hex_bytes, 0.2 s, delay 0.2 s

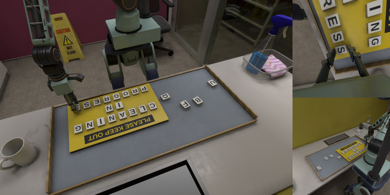R -366 594 494, -1 100 0, 34 0 -94, 49. Base. Camera 1400, -3 74 67, 100 4 0

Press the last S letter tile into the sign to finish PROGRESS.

8707A15CC7FB7FB8005AF800800800
